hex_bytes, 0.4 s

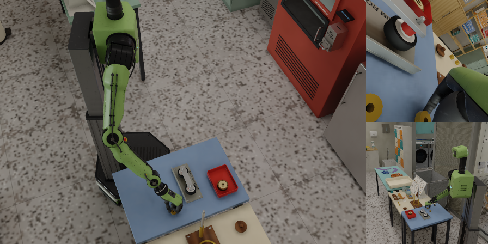R -39 1865 766, -6 91 -40, 99 0 -15, 11, tips 15 29 124, 15 65 125, 7 44 65, -10 41 58. Base. Camera 1882, 0 82 57, 100 0 0

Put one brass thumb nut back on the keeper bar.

80B8715FA7E67D4788FFF8008008008008008008008077F480080A7ED800800800
